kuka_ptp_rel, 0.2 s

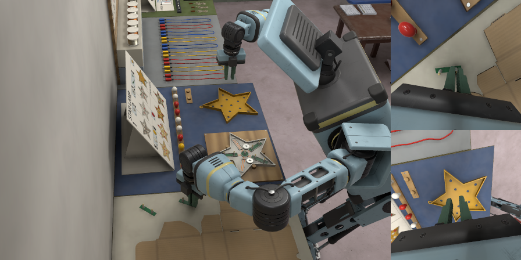R joints 136 80 -95 124 97 -95 -55, 404 -380 120, 1 0 -100, -99 -17 -1, 16. L joints 124 40 -100 94 -89 81 -79, 555 213 23, 0 0 -100, -73 68 0, 6. Torso joints 324. Base. Camera 569 1186 1222, -1 -74 -67, -100 0 1

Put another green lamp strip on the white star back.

R: PTP_REL {A1 -0.69, A2 0.02, A3 -0.51, A4 0.02, A5 -0.57, A6 0.71, A7 -0.07}
L: PTP_REL {A1 2.25, A2 -0.20, A3 0.00, A4 0.61, A5 2.02, A6 1.48, A7 -1.99}
L: GRIP(0.0)
SET_torso({t1 5.3})
